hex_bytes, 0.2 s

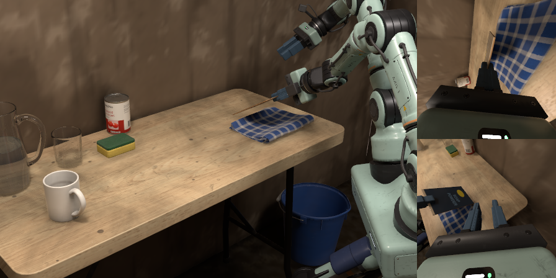R 256 515 1745, -79 59 -16, -24 -7 97, 27. L 216 586 1530, -59 55 60, 38 84 -39, 2. Camera 706, 0 43 90, 100 -1 0

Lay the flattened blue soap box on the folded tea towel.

800800800800800800B7D80D84884B800800800FE9
